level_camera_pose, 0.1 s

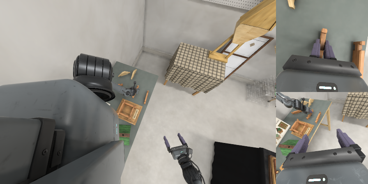R 237 710 -58, -17 58 80, 98 5 17, 94. L -17 1011 434, 21 84 50, 92 0 -38, 17. Base. Camera 1043, 0 93 37, 100 0 0
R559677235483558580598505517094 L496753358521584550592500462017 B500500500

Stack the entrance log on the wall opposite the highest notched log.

L496751358521584550592500462000
